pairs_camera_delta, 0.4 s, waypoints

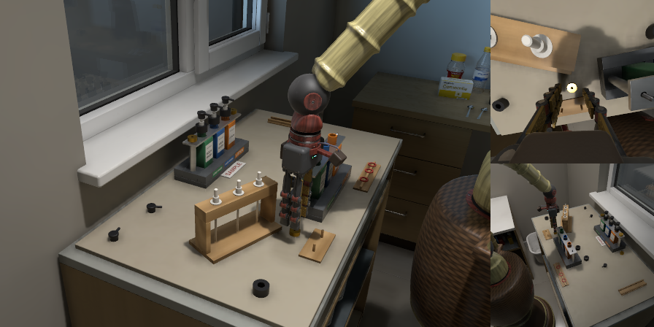R 116 111 1050, -3 88 46, 59 -36 73, 46. Base. Camera 655, 3 -88 -47

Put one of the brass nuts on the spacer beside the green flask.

position x=-1 y=+19 z=+10
